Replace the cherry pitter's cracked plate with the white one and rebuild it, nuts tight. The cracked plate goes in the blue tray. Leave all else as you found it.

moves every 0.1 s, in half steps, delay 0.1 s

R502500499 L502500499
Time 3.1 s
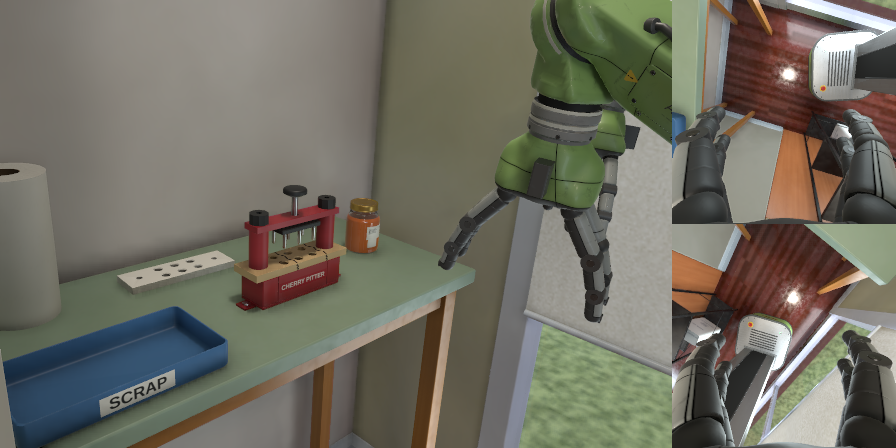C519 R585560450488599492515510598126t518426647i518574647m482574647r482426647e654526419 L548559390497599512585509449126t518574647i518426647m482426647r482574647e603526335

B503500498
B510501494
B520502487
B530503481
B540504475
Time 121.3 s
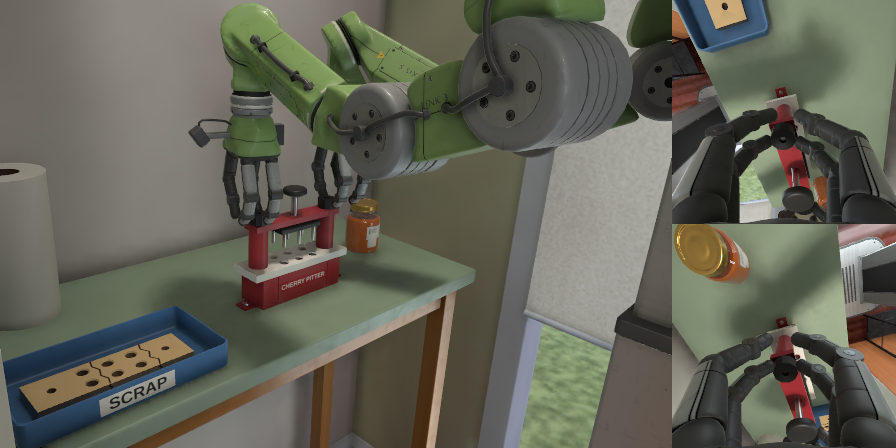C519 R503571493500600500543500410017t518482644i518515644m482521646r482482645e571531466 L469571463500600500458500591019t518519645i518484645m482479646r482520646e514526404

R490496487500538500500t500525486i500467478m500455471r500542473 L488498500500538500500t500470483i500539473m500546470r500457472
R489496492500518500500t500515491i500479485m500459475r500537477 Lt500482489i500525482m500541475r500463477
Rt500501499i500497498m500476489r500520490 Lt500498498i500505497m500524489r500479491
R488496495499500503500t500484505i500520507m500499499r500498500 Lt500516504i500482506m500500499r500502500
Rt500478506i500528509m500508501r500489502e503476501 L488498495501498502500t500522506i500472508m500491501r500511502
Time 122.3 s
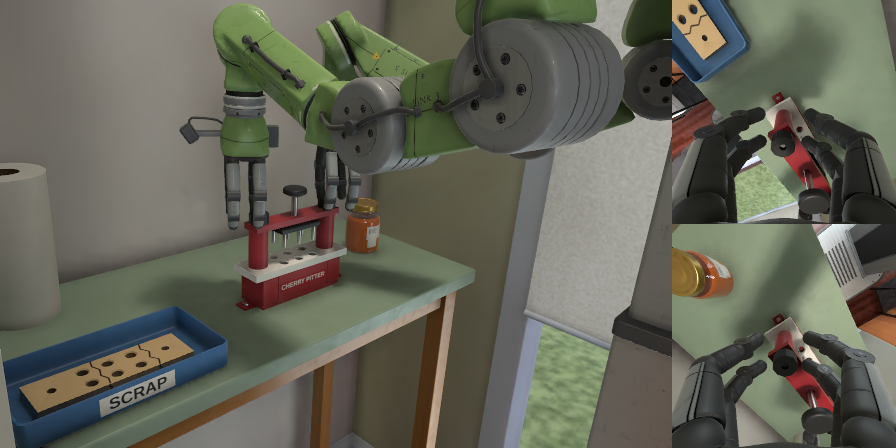C519 R501571490500600500522500402042t518471646i518529647m482529647r482470647e570531466 L466571463500600500478500598042t518529646i518471647m482471647r482530647e514525404

Li500501500r500498500
R505498502m500499500 L505498502
Re509484500 Lt500499500
Rt500501500i500499500 L503498501i500501500
hold
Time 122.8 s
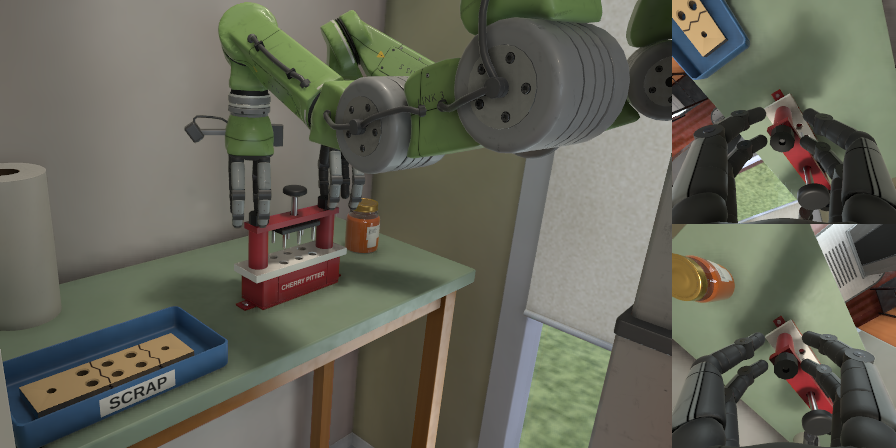C519 R502571491500600500522500402041t518472646i518528647m482528647r482472647e571531466 L468571464500600500478500598040t518528647i518472647m482472647r482528647e514525404

Re504494500
hold
hold
hold
R502494499 L501496497
R503490501 L501490497
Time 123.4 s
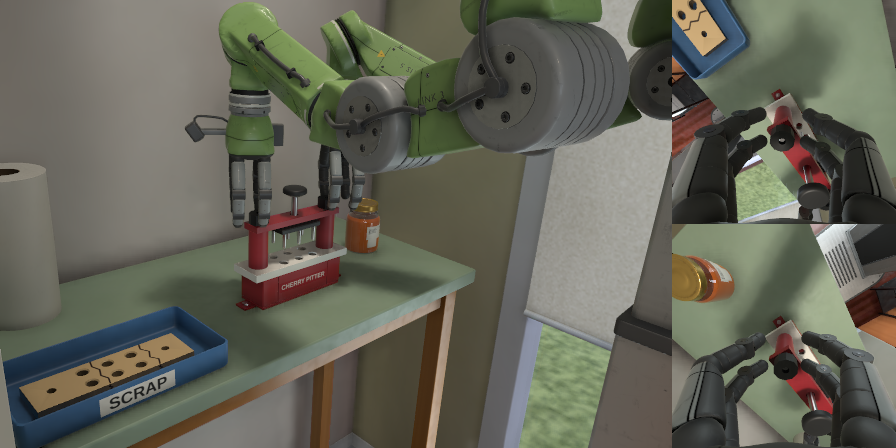C519 R502571491500600500522500402039t518472646i518528647m482528647r482472647e572530466 L468571464500600500478500598039t518528647i518472647m482472647r482528647e514525404

R505482502 L500482496
R509476504500498500500t500497500i500503500m500503500r500497500 L496476493500498500500t500503500i500497500m500497500r500503500
R516470512500494500500t500491500i500509500m500508500r500491500 L488470486500496500500t500508500i500492500m500492500r500508500
R522468519500492500500t500490500i500510500m500510500r500490500 L481466479500494500500t500510500i500490500m500490500r500510500
R529464527500490500500e506486503 L474464471500490500500e489492497
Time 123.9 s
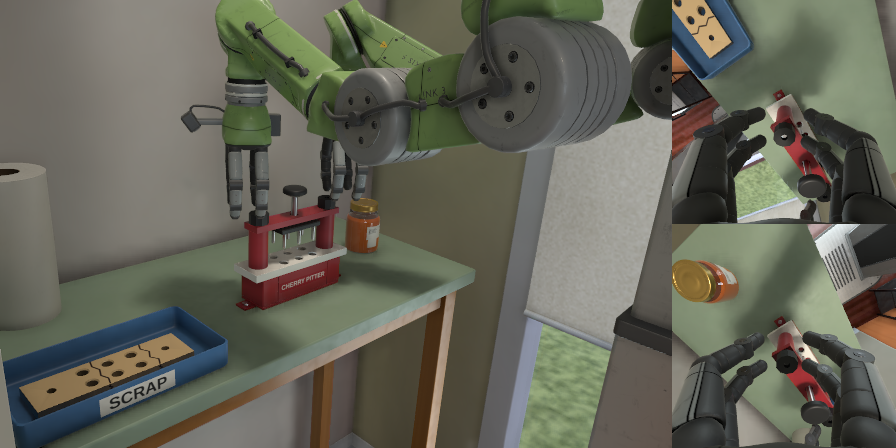C519 R504566492500600500524500403045t518469646i518530647m482530647r482470647e572527466 L466566462500600500477500597044t518531647i518470647m482470647r482530647e514522404

R534466531500490500500 L470466467500488500500e486498499
R534472531500490500500e507490505 L469472469500490500500e486496499
R531476526500492500500e505498504 L474476474500492500500e488490500
R521486518500494500500 L482484480498492501500
R513488511502496499500 L489488485
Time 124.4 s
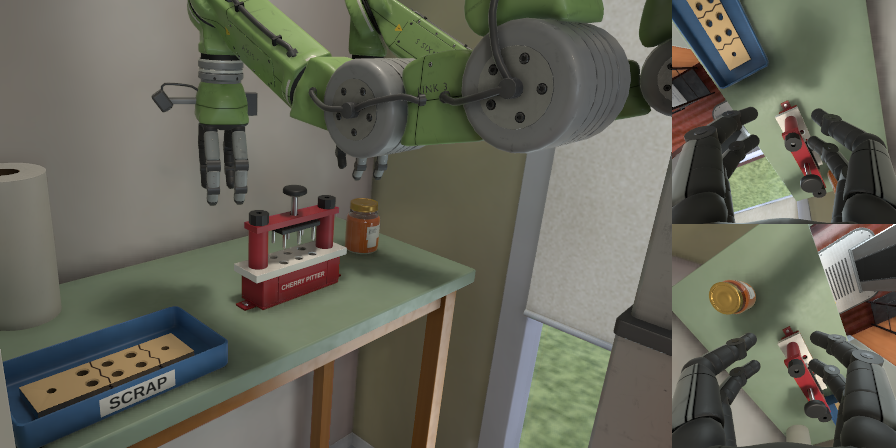C519 R511559500499600500532500405059t518462646i518537647m482538647r482462647e576524467 L459559455500600501469499595059t518538647i518463647m482462647r482538647e511520403

R507494505
L501498497500500500500
L502498499
hold
hold
hold
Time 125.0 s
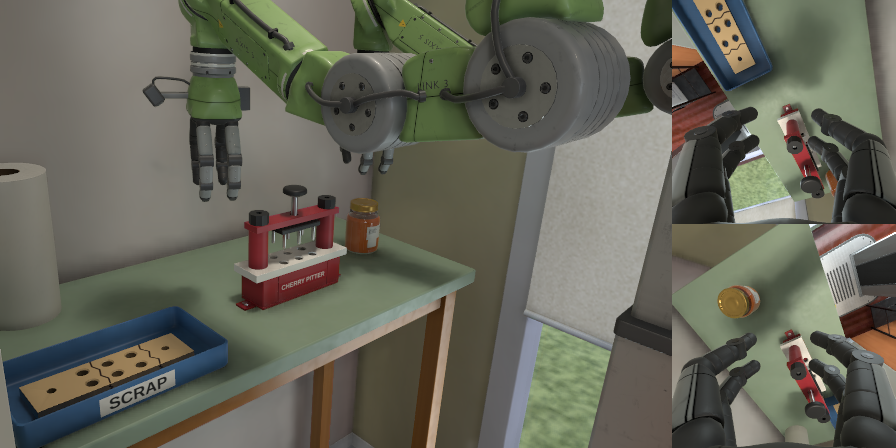C519 R513557502500600500534500406059t518462646i518538647m482538647r482462647e576523468 L457557453500600500466500594059t518538647i518462647m482462647r482538647e510519403

R501500497 L499500498
R498500497 L496500497
R496500497 L496500497
hold
hold
hold
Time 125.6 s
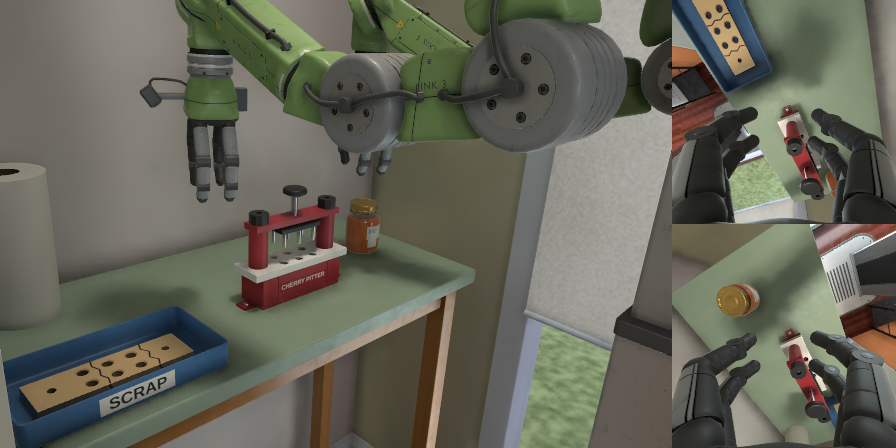C519 R512558501500600500534500406059t518462646i518538647m482538647r482462647e576523468 L456557453500600500466500594059t518538647i518462647m482462647r482538647e510519403

hold
hold
hold
hold
hold
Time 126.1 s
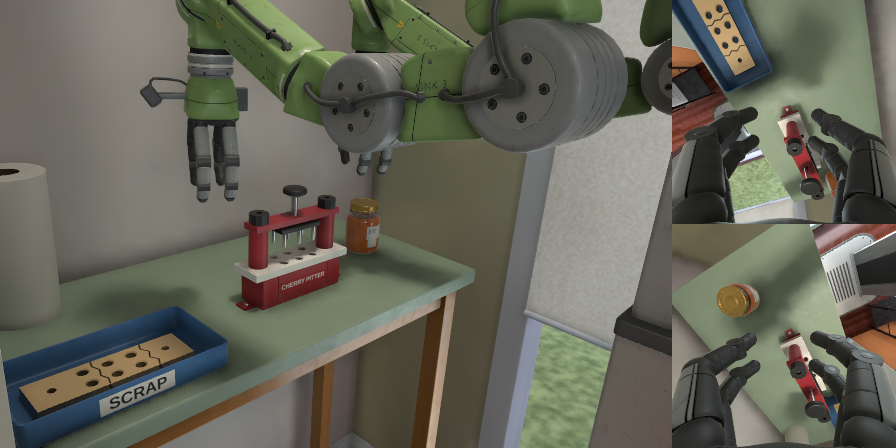C519 R512557501500600500534500406059t518462646i518538647m482538647r482462647e576523468 L456557453500600500466500594059t518538647i518462647m482462647r482538647e510519403

hold
hold
hold
hold
hold
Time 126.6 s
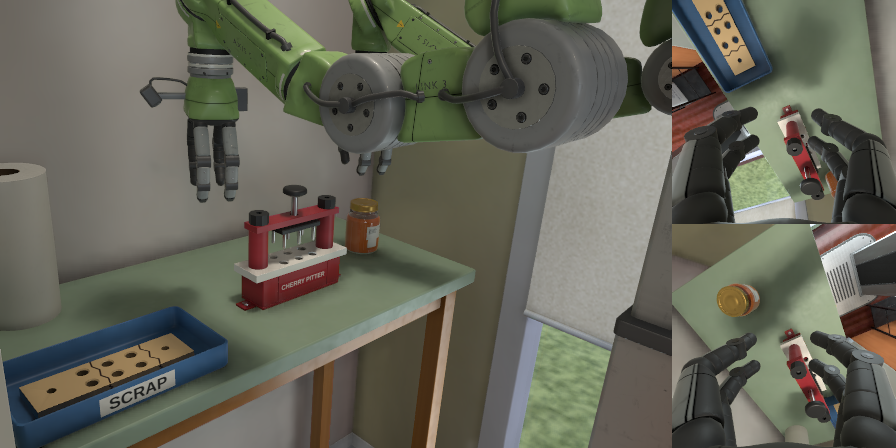C519 R512557501500600500534500406059t518462646i518538647m482538647r482462647e576523468 L456557453500600500466500594059t518538647i518462647m482462647r482538647e510519403

done
